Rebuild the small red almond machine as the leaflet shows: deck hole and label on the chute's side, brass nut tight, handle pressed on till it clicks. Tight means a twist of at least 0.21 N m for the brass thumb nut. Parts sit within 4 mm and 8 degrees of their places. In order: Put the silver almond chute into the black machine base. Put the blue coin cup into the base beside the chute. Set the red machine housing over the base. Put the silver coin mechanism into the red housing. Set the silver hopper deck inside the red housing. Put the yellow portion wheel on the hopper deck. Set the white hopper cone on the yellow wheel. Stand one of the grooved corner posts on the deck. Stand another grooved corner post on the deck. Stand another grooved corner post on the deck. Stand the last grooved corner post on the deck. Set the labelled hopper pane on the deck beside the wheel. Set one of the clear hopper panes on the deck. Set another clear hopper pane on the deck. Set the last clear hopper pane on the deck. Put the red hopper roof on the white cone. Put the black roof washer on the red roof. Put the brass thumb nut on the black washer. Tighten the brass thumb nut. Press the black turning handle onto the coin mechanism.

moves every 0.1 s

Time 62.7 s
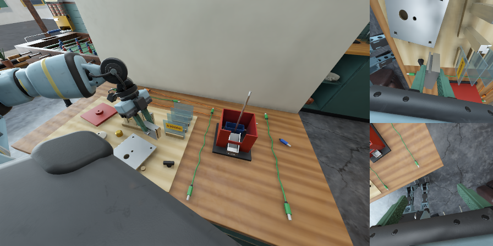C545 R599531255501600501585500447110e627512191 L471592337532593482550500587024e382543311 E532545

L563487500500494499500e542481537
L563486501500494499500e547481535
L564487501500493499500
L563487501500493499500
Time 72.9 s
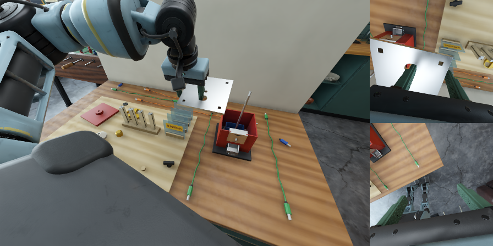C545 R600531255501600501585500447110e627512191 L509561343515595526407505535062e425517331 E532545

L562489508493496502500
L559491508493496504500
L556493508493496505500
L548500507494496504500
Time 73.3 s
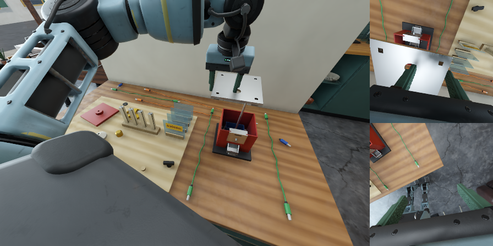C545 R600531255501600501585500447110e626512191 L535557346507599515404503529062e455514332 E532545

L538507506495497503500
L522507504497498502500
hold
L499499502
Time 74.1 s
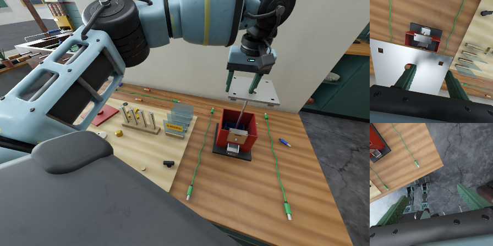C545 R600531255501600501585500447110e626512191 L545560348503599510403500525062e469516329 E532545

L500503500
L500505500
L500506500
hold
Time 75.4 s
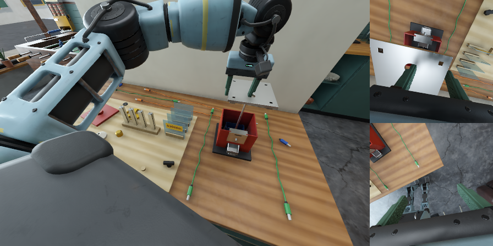C545 R600531255501600501585500447110e627512191 L546563347504599511403501525062e468518330 E532545

L500504499
L500507500
L500507500
L500506500
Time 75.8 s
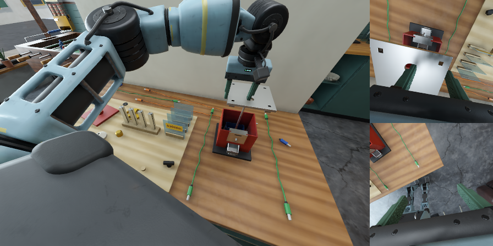C545 R600531255501600501585500447110e626512191 L546566347504599511403501525062e468519330 E532545

hold
hold
hold
L501511499e501501501
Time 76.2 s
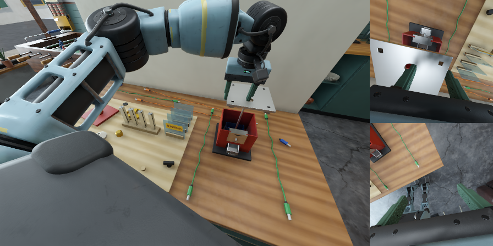C545 R600531255501600501585500447110e626512191 L546567347504599511403501525062e468519330 E532545

L501523500
L500531500500501499500
L500529500
L500530500
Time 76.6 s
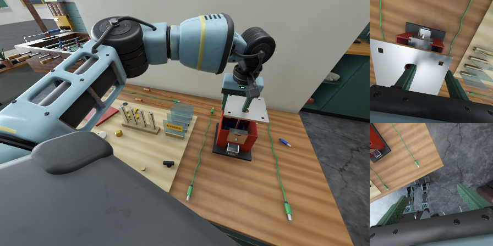C545 R599531255501600501585500447110e626512191 L546580347504599510403501526062e468524332 E532545

L500530500
L500530500
L500528500
L500520500
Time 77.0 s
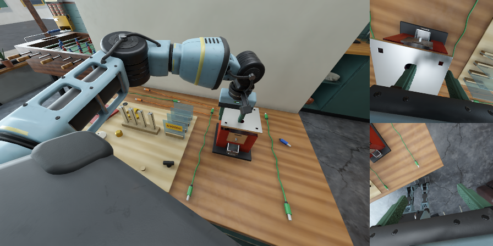C545 R599531255501600501585500447110e626512191 L546593348504599510403501526062e468530333 E532545

L500511500
hold
L500501500
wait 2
L500497500
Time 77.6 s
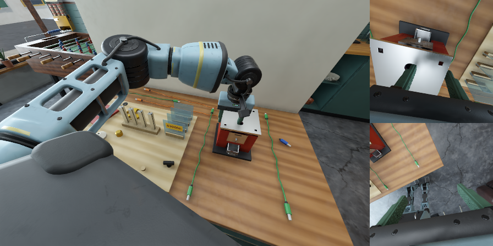C545 R599531255501600501585500447110e627512191 L546595348505599511403502526062e467532334 E532545

L500494500
L500494499
hold
L500500500
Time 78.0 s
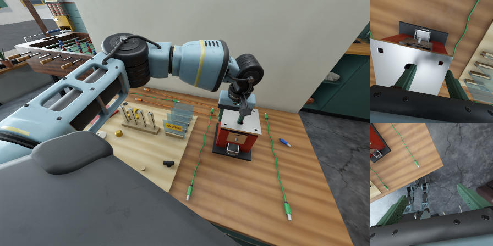C545 R599531255501600501585500447110e626512191 L546594347504599510403501526062e468531333 E532545

L500504500
hold
hold
hold
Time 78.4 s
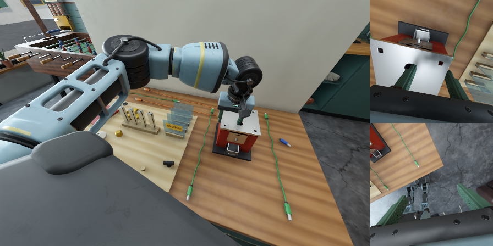C545 R599531255501600501585500447110e626512191 L546595348504599511403501526062e468532333 E532545

L500503500
L500507500
hold
L501500500
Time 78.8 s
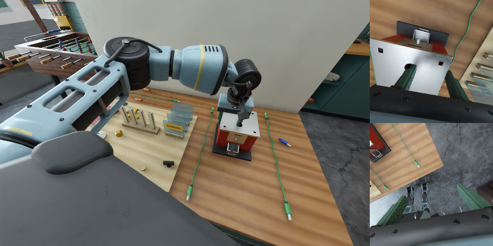C545 R599531255501600501585500447110e626512191 L546597348504599511403501526062e468533334 E532545

hold
hold
L500501500500500500512
hold
hold
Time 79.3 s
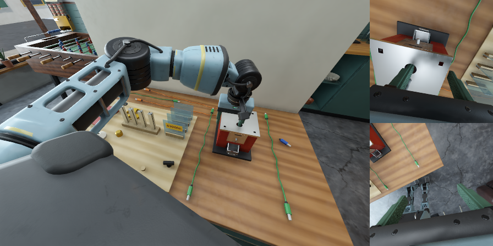C545 R599531255501600501585500447110e626512191 L546597348504599511403501526074e468533334 E532545

hold
hold
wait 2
L500494500
L500487500
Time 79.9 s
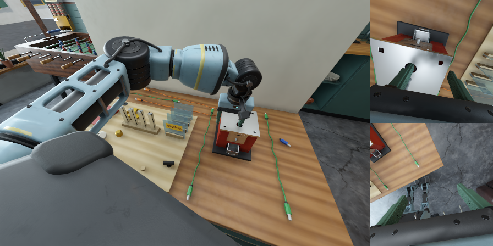C545 R599531255501600501585500447110e626512191 L546596348504599511403501526074e468533334 E532545

L500483500
L498483499500499500484
L486479497501496500500
L472476497502492500500
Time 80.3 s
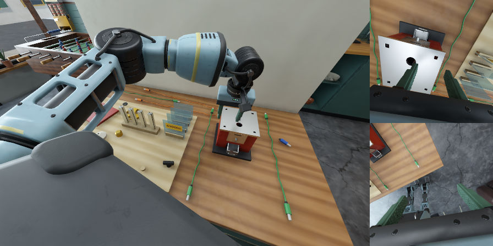C545 R599531255500600501585500447110e626512191 L542588347503599512402501522058e465529334 E532545

L463484515504482500500e467485504
L459495536506472500500e470490503
L458502547507468500500
L458504547507468501500
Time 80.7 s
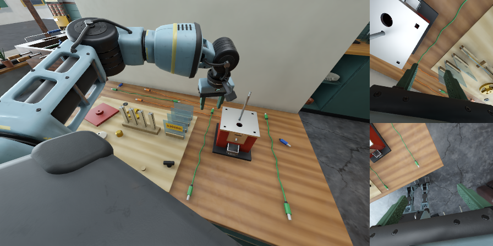C545 R600531255501600501585500447110e627512191 L524586362497598521402501482058e452525335 E532545

L455508544507469502500
L453507541507469503500
L450508538506469503500
L448510534506470504500e484503501
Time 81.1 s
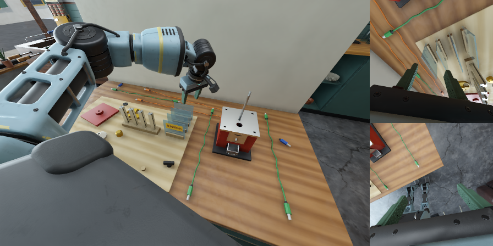C545 R600531255501600501585500447110e627512191 L504589379483595525420501440058e444527337 E532545

L446512531506471505500e484502500
L445513527505471505500
L444515522504470506500
L442517519503470506500
